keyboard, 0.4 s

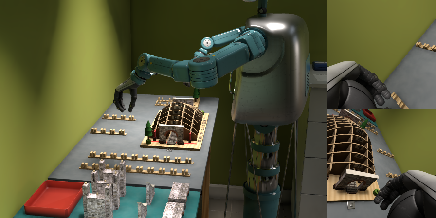R 144 685 2511, -4 100 -3, -80 -5 -60, 33, tips 15 23 124, 24 71 125, 7 71 125. L -149 615 1879, 0 100 0, 94 0 -35, 14, tips 15 -32 124, 24 -62 125, 7 -61 126. Base. Camera 817, 0 31 95, 100 0 0

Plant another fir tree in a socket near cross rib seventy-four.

R> d28 f22 w67 e1
